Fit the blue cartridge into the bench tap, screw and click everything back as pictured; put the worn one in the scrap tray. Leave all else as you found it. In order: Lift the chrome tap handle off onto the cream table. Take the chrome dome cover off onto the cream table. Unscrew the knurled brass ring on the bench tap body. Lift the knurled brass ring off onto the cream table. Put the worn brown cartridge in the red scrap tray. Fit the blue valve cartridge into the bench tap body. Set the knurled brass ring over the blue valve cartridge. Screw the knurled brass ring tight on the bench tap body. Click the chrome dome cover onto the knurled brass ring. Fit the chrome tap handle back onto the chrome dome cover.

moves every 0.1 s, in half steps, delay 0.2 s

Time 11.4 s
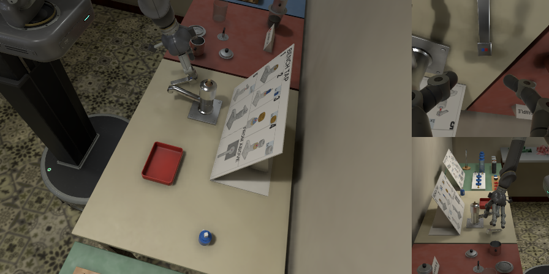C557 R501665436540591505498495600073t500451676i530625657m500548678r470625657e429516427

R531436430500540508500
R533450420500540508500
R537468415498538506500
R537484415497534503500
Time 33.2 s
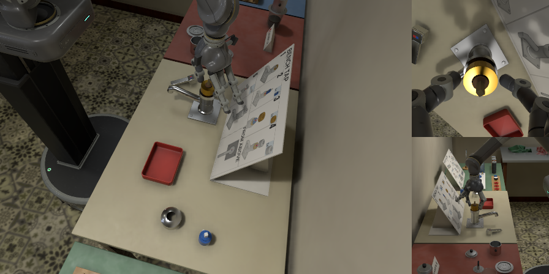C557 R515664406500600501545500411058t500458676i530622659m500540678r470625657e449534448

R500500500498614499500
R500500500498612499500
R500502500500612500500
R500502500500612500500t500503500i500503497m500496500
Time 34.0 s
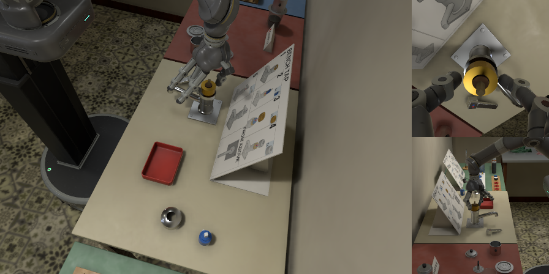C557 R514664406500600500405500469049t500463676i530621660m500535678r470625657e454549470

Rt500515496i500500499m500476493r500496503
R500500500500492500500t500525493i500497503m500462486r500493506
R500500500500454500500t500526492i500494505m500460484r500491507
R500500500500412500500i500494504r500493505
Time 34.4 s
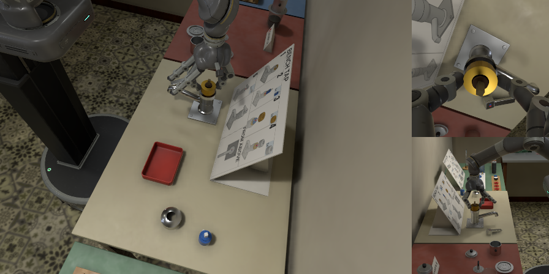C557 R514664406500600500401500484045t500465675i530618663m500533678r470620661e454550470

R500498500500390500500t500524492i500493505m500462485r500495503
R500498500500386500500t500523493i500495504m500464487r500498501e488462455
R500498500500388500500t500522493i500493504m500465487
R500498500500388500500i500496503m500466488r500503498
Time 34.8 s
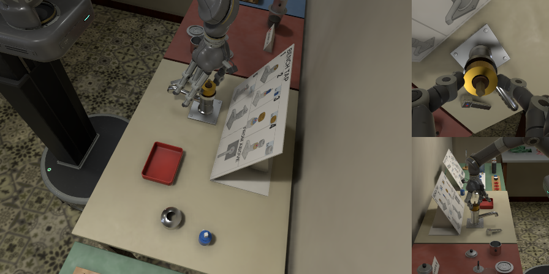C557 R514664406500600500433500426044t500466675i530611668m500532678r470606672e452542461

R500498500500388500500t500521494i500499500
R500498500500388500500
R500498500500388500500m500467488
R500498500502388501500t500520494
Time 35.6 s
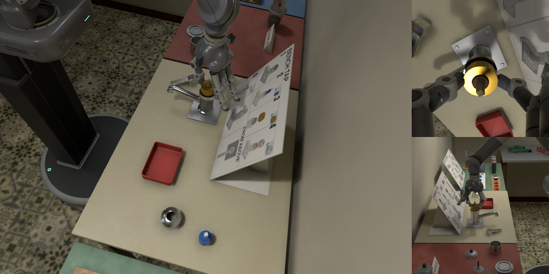C557 R514664406500600500585500448044t500465675i530602674m500533678r470604673e447530439

R500496500500388500500
R500496500500388500500
R500496500500388500500
R500496500502388501500e493496467
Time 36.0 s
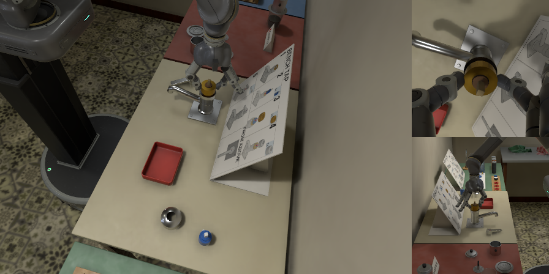C557 R514664406500600500595500532044t500465675i530602674m500533678r470604673e445528430

R500496500502388501500
R500496500500388500500
R500496500500388500500m500468489
R500496500500388500500
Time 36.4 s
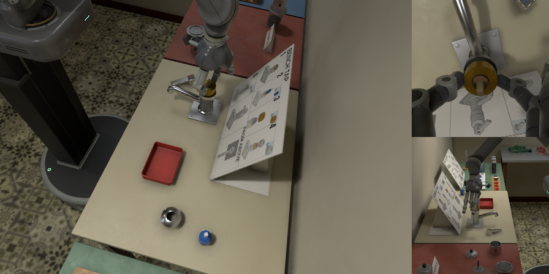C557 R514664406500600500536500593044t500465675i530602674m500532678r470604673e444527421

R500496500500388500500
R500496500500394500500
R500496500500432500500
hold
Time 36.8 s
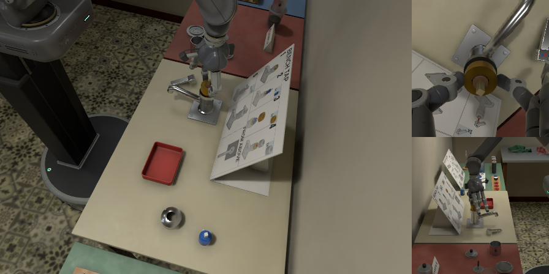C557 R514664406500600500444500583044t500465675i530602674m500533678r470604673e442527413

hold
Rt500519494m500469489
R500496500500500500500t500516496i500506497m500475492r500503498
R500498500t500506499i500502499m500490498r500501499
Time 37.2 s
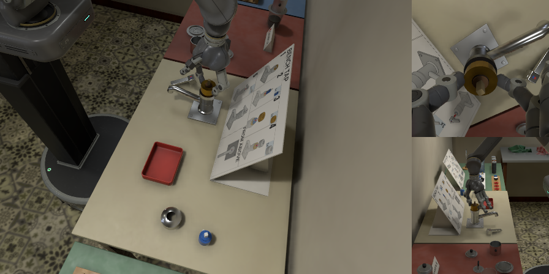C557 R514664406500600500436500577044t500465675i530602674m500533678r470604673e442528412

R500500500t500499500i500499500m500501500r500501500
Rt500498500m500502500
R500502500500506500500t500497500i500498501m500502500r500502499
R498502499500542500500t500496500m500503500
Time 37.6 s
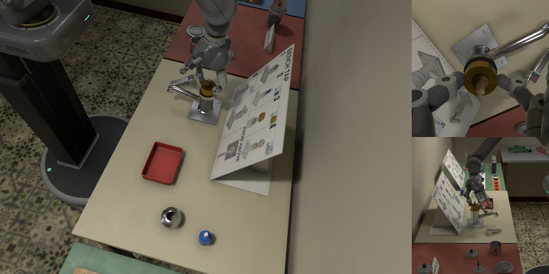C557 R515664406500600500436500576048t500464676i530602674m500535678r470603673e442528412

R498500499500586500500t500494500i500511494m500505500r500509494e505498535
R499500502500608500500t500496500i500515490m500505499r500514490
R499500502500614500500i500517487m500503500r500511492
R500500500500614500500i500512491m500501500r500507494
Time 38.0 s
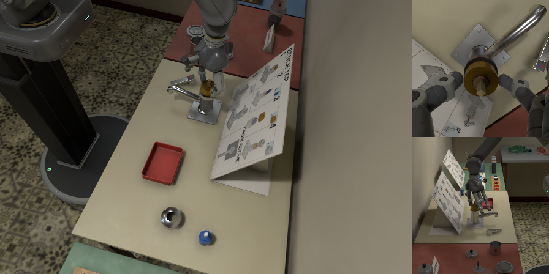C557 R514664406500600500475500597056t500460676i530607671m500539678r470609670e443527418

R500500500500614500500r500507494
R500500500500614500500i500505496m500499500r500507493
R498500499500614500500i500505496r500506495
R498500499499614502500e509506548
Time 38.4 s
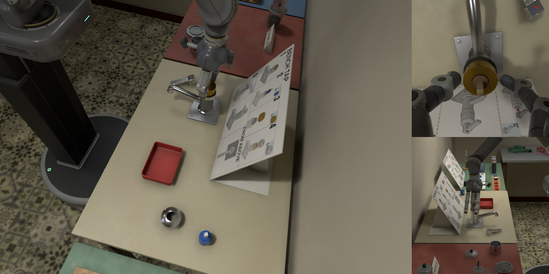C557 R515664406500600500560500580059t500459676i530621661m500541678r470620661e445528425

R500500500499614502500
R501500502498614499500
R500500500500614500500i500501499
R498500499500614500500
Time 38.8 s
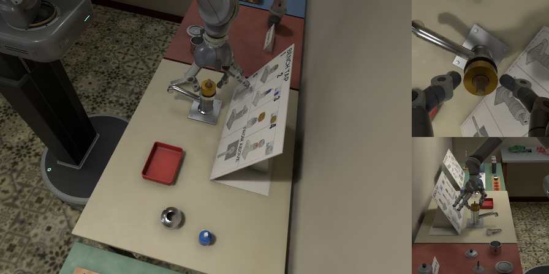C557 R515664406500600500600500503059t500459676i530624658m500540678r470625657e447529436

R500500500500614500500
R499500502500614500500e510518551
R500500500500612500500
R500500500500612500500
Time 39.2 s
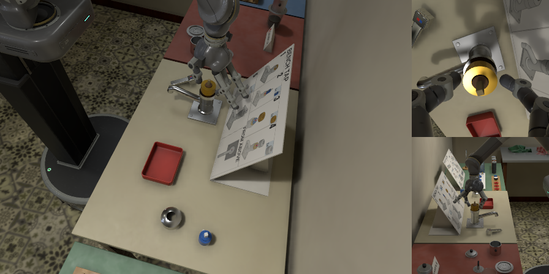C557 R514664406500600500565500424059t500459676i530625657m500540678r470625657e449533446

R501500498500614500500
R500500500498614499500
R500500500498614499500e513536558
R499500502500614500500
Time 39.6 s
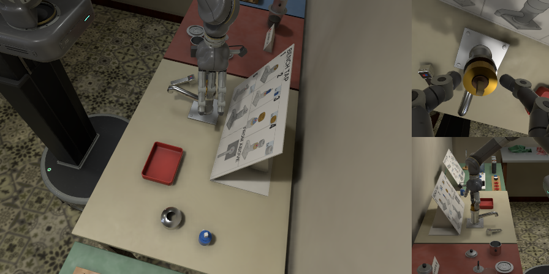C557 R514664406500600500471500404059t500458676i530625657m500540678r470625657e451538456

R500502500500614500500t500502500m500497500
R501502498500604500500t500510500m500489500
R500500500500590500500t500505500i500498501m500492499
R500500500500556500500t500501500i500499500m500499500
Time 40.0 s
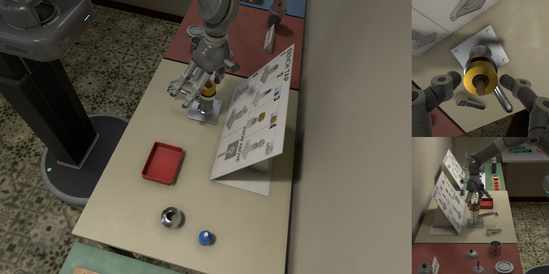C557 R514664406500600500412500452056t500459676i530625657m500539678r470625657e454547468

Rt500504499m500492498
R500500500500502500500t500515496i500497503m500476493r500497503
R500500500500496500500t500525493i500496504m500462486r500493506
R500498500500460500500t500526492i500492506m500460484r500491508
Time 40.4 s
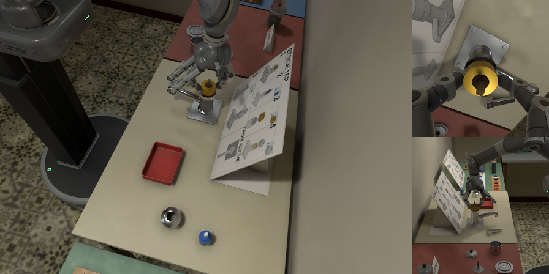C557 R514664406500600500401500485046t500464675i530623658m500533678r470624658e454550471

R500498500500414500500i500492506r500490508
R500498500500392500500t500524492i500492506m500462485r500492506e489460457
R500498500500386500500t500523493i500492505m500464487
R500498500500386500500t500522493i500492505m500465487r500496503
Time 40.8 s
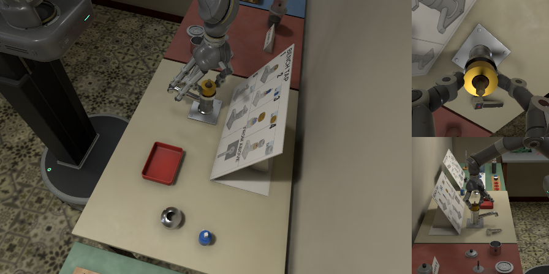C557 R514664406500600500417500444044t500466675i530615664m500533678r470614666e453544464

R500498500500388500500i500492505m500466488
R500498500500388500500t500521494i500492504r500498501
R500498500500388500500i500492504m500467488
R500498500500388500500t500520494i500493504
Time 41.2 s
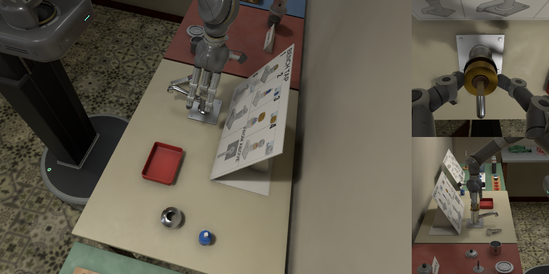C557 R514664406500600500490500400044t500466675i530606670m500533678r470609670e450536453

R500496500500388500500e490480455
R500496500500388500500i500496503
R500496500500388500500
R500496500502388501500
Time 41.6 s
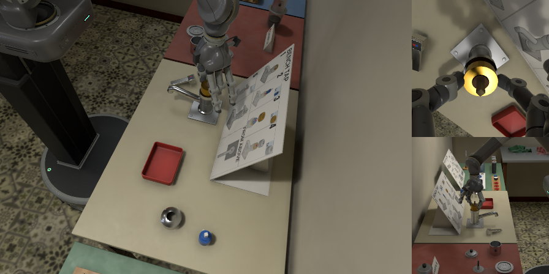C557 R514664406500600500570500429044t500466675i530598675m500533678r470603673e448531442

R500496500502388501500
R500496500500388500500e492490464
R500496500500388500500
R500496500500388500500
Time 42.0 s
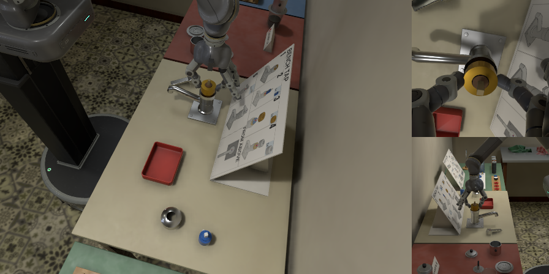C557 R514664406500600500598500519044t500465675i530596676m500533678r470603673e446528433

R500496500500388500500
R500496500500388500500
R500496500500390500500
R500496500500390500500
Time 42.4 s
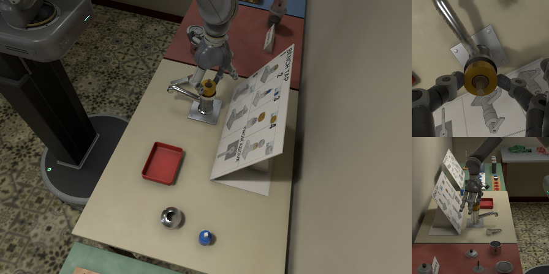C557 R514664406500600500557500582044t500465675i530596676m500533678r470603673e444527423

R500496500500388500500i500499500m500468489e492500469
R500494500500388500500
R500494500500390500500
R500496500500426500500
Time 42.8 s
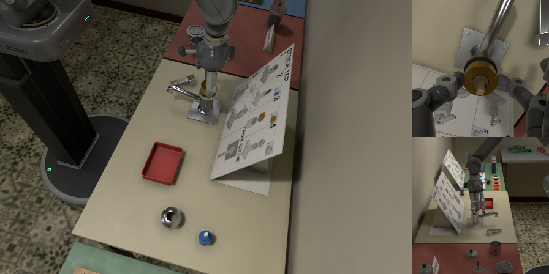C557 R514664406500600500464500593044t500465675i530595676m500533678r470603673e442527416

R500496500500474500500
hold
hold
R500498500t500512497m500480495r500503498
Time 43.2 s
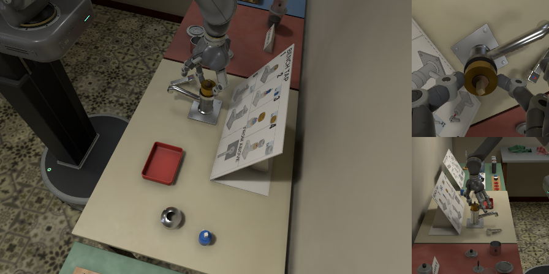C557 R515664406500600500435500576044t500466675i530595676m500533678r470603673e442527412

R500500500t500502500m500496500r500501500
R500500500500500500500t500499500m500501500
R500500500500508500500t500497500m500502500
R498502499500548500500t500497500m500503500r500500501
R498500501500588500500t500495500i500505497m500505500r500503498
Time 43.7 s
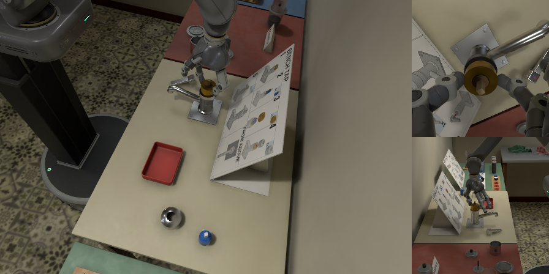C557 R515664406500600500436500577048t500464676i530595676m500535679r470603673e442528412

R499500502500606500500i500516491m500504499r500512492
R500500500500610500500t500496500i500520488r500514490e509500542
R500500500500612500500i500517489m500501500r500511492
R500500500500612500500i500512492r500512490
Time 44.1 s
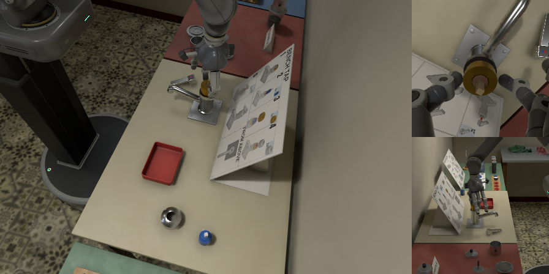C557 R514664406500600500509500600057t500459676i530608669m500540678r470610669e443527420

R498500499500614500500i500508494r500511491
R498500499500614500500i500507495
R500500500499614502500i500505496
R500500500499614502500r500505496e511508547
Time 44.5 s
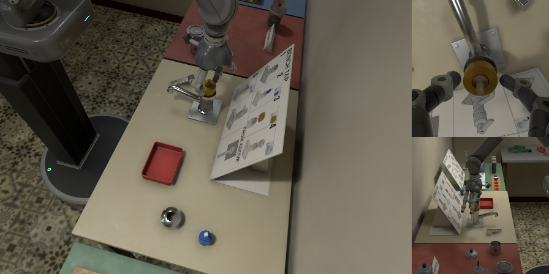C557 R514664406500600500576500565059t500458676i530620661m500540678r470618663e445528428

R500500500500614500500r500505496
R499500502500614500500r500503497
R500500500500614500500
R500500500500614500500r500502498
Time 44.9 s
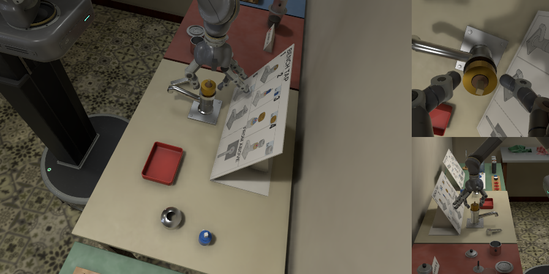C557 R514664406500600500596501470059t500458676i530624657m500540678r470623658e447530438

R500500500500614500500e510518553
R500500500498614499500r500504496
R499500502498614499500
R500500500500614500500
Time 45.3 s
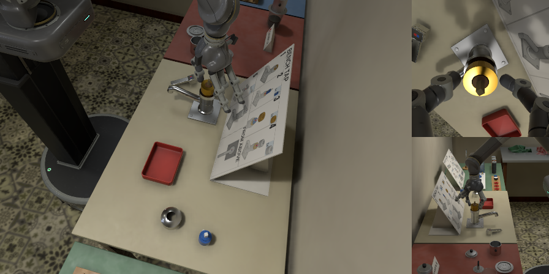C557 R515664406500600500547500412059t500458676i530624657m500540678r470622659e449534449

R501500498500614500500r500504496
R500500500500612500500
R499500502500612500500e511540555
R500500500500614500500t500502500m500497500r500503497
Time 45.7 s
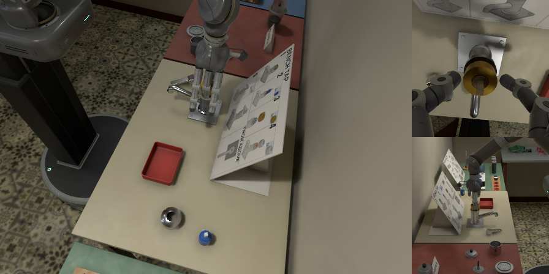C557 R515664406500600500460500408059t500458676i530624657m500540678r470622660e452540459

R500502500500604500500t500510500m500489500
R500502500500590500500t500505499i500499501m500492498r500502498
R501500498500556500500t500501500i500501500m500498500r500503497
R500500500500520500500t500503500m500495499
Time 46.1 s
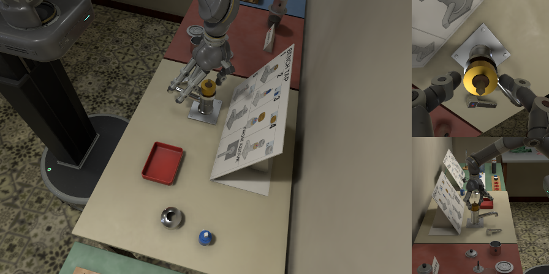C557 R514664406500600500403500476048t500463676i530624657m500534678r470621660e454549470

Rt500514497i500497503m500479494r500501499
R500500500500496500500t500523493i500493506m500464487r500498502
R500500500500460500500t500527491i500490508m500459483r500494505
R500498500500414500500t500525492i500491507m500461485r500493505
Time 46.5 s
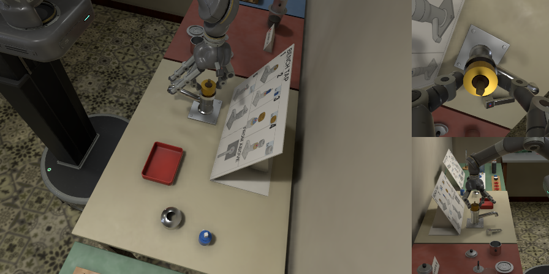C557 R514664406500600500401500484045t500465675i530622660m500533678r470619662e454550471

R500498500500392500500i500492506r500492506
R500498500500386500500t500524493i500492505m500463486
R500498500500386500500t500523493i500492505m500464486r500494504
R500498500500388500500i500493505m500464487r500497502e488468455
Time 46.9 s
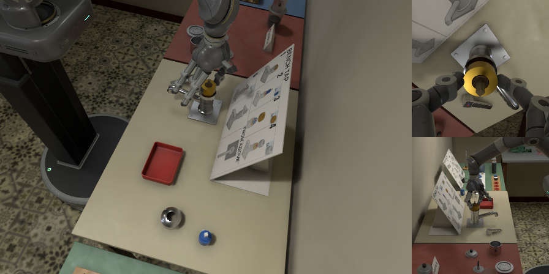C557 R514664406500600500440500420044t500465675i530611668m500533678r470611668e452541461

R500498500500388500500t500522493i500492504m500465487
R500498500500388500500i500496502r500498501
R500496500500388500500i500499500
R500496500500388500500i500497501r500498501
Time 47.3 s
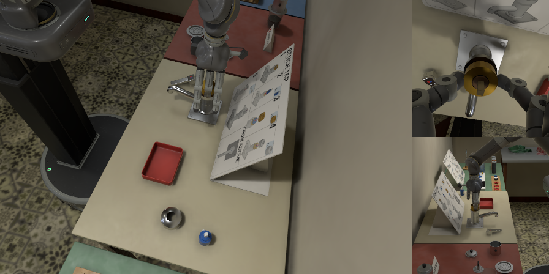C557 R514664406500600500523500403044t500465675i530601674m500533678r470607671e450535450

R500496500502388501500r500497502
R500496500502388501500i500495502r500497502e491484458
R500496500500388500500i500495502
R500496500500388500500m500466488r500499500
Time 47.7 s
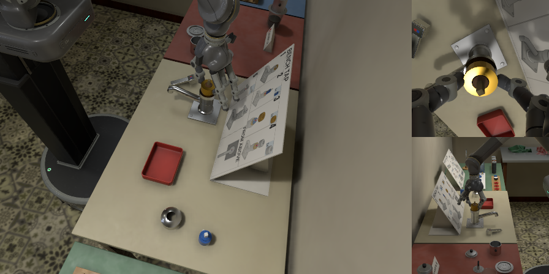C557 R514664406500600500584500446044t500465675i530599675m500533678r470605672e447530440

R500496500502388501500
R500496500502388501500
R500496500500388500500t500521494r500497501
R500496500500388500500
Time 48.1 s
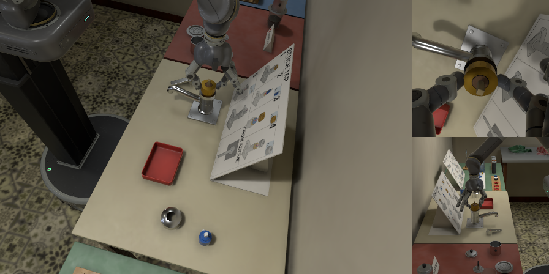C557 R514664406500600500595500530044t500465675i530595676m500533678r470602673e445528430

R500496500500390500500r500495502e493496467
R500496500500390500500m500467488r500495502
R500496500500388500500
R500496500500388500500t500521494m500468489r500497501
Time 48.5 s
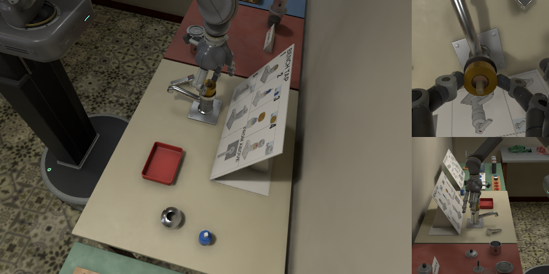C557 R514663406500600500539500592044t500465675i530595676m500532678r470598675e444527422

R500496500500388500500
R500496500500390500500e494502469
R500500500500428500500
R500500500500474500500
